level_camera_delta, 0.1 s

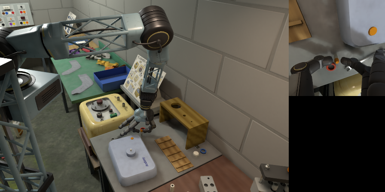R -15 854 984, -12 99 -2, -98 -13 -15, 21, tips 0 -24 158, 30 119 162, 0 21 160, -30 125 157. Camera 878, 0 52 85, 100 0 0

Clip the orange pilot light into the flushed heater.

R500500500500500500493t500505500i500506494m500495500r500500500
